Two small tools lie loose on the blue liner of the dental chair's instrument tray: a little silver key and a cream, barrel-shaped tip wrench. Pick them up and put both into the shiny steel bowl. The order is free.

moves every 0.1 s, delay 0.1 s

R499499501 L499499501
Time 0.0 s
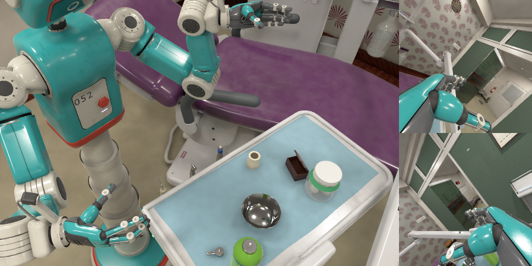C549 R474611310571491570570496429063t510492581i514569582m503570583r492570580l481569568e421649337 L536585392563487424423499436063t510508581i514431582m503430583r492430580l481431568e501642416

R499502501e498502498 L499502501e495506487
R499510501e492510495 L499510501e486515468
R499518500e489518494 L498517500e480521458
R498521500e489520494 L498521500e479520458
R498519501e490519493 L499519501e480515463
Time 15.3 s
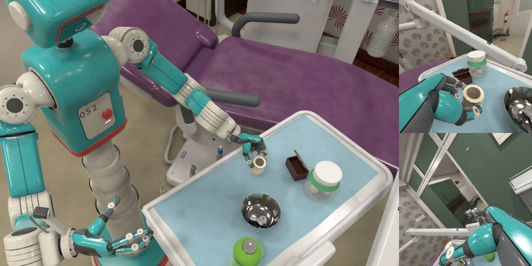C549 R474621310571491570570496429063t510492581i514569582m503570583r492570580l481569568e413659333 L537669366525578443408501461016t510488582i510453583m504471543r494473538l486474535e494664425

L497495455514506506500
L498498457514506506500
L498500466511505505500
L498501477507504503500
L499501490504502501500
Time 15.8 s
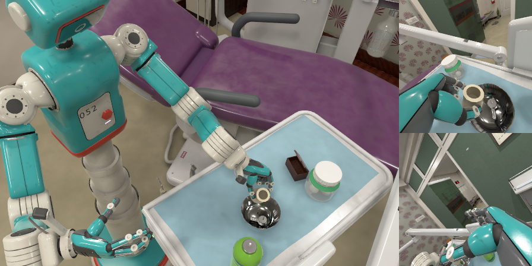C549 R474621310571491570570496429063t510492581i514569582m503570583r492570580l481569568e413659333 L536669346512591460404500470016t510488582i510452583m504471542r493473538l486473534e495654403

hold
hold
hold
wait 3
L500500502
hold
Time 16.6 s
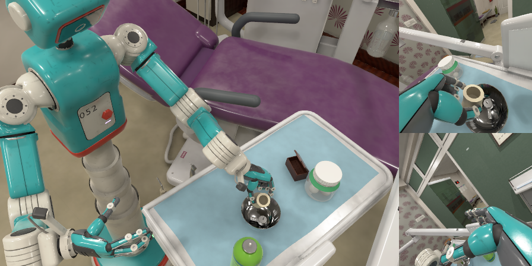C549 R474621310571491570570496429063t510492581i514569582m503570583r492570580l481569568e413659333 L536670345512591461404500471016t510488582i510452583m504471542r493473538l486473534e494653402

hold
hold
L499508502
L499517502
L499521502
L500520502
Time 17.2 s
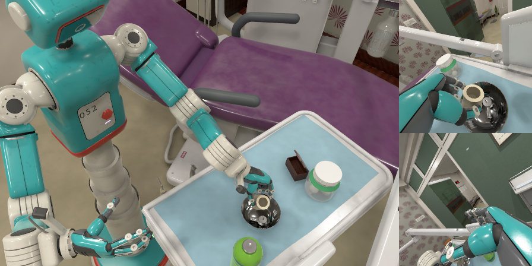C549 R474621310571491570570496429063t510492581i514569582m503570583r492570580l481569568e413659333 L536675346512591461404500471016t510488582i510452583m504471542r493473538l486473534e493656403

L499517502e500501500
L499511502t501488498i501512497m500499500r500499499
L499506502t500496499i500504499m500499500r500500499
Lt500501500i500499500m500501500r500501500
L499500501t500503500i501497500m500501500r500500501
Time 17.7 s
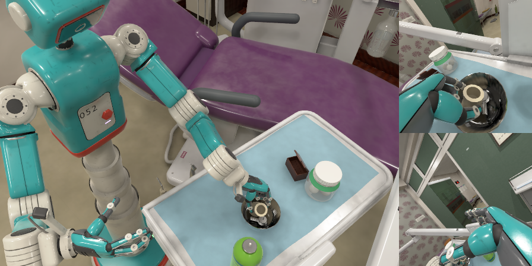C549 R474621310571491570570496429063t510492581i514569582m503570583r492570580l481569568e413659333 L536681346512591461404500471017t510489582i510452583m504470542r493472537l486473534e493657404

Lt500504500i501496500
hold
Li500497500m500500502r500500501l500500501
Lm500500504r500501502l500501503
Lm500500505r500502503
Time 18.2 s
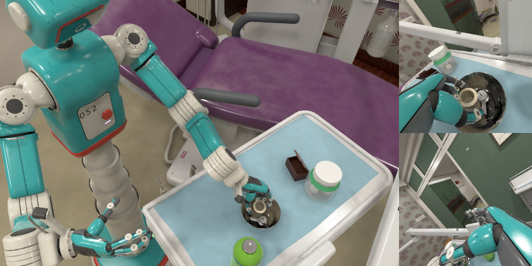C549 R474621310571491570570496429063t510492581i514569582m503570583r492570580l481569568e413659333 L536682345512591461404500471023t510493582i510447583m504472543r493472538l486473534e493657403

Lm500500504
L499499502m500500503r500501502l500500501
Lt500499500m500500502l500500501
Lr500500501
L499499502r500500501l500500501
hold
L499493502m500500501l500500501
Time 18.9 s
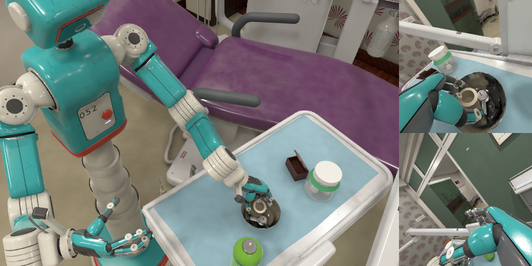C549 R474621310571491570570496429063t510492581i514569582m503570583r492570580l481569568e413659333 L536681345512591461404500471023t510492582i510446583m504472548r493474542l486474538e493657403

L499484502r500499501
L497473505498500500500t500512500i500488500
L493465509494500499500t500516499i500484499l501500501
L489464513490500497500
L484467518486500496500
